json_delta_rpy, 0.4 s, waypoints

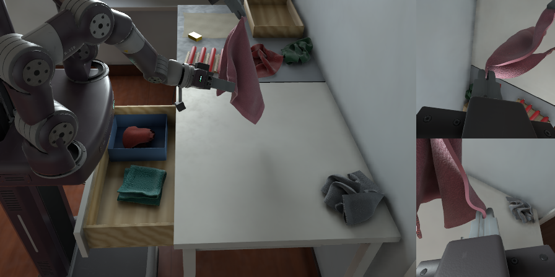R 496 75 368, 93 10 -34, 28 -80 53, 3. L 527 204 537, 61 -4 -79, -79 3 -61, 3. Base. Camera 377 -855 1015, 5 74 -67, 100 -4 2

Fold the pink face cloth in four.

{"right": {"position": {"x": -12.4, "y": -10.0, "z": 27.5}, "rotation": {"roll": -15.5, "pitch": 2.1, "yaw": 5.1}, "grip": 0.00}, "left": {"position": {"x": -19.5, "y": 32.6, "z": -13.6}, "rotation": {"roll": 0.5, "pitch": 4.6, "yaw": 0.4}, "grip": 0.05}, "base": {"forward": 0.1, "left": 0.0, "turn_left": 0.0}}
